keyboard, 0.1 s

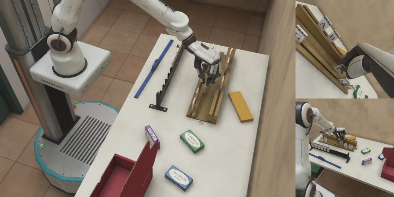R 244 1030 1001, 1 94 -35, 97 -10 -23, 2, tips 21 54 176, 33 77 178, 9 76 178, -14 58 85, -30 57 77. Base. Camera 1118, -2 75 66, 100 2 0

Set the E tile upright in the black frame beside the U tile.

> a4 r3 w2 x2 ring 0 1 -2 little 0 1 -2
